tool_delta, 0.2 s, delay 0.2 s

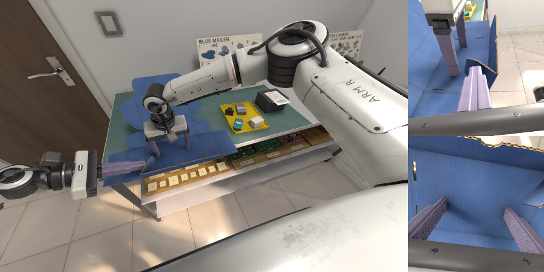R -127 456 327, -3 100 9, -95 0 -30, 109. L -213 411 231, 80 44 41, 46 0 -89, 0. Base. Head -17 49. Camera 1324, 0 75 66, 100 0 0

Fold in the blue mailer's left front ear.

R505500511500501500501 L499475512494500503501 B500500500 E500500
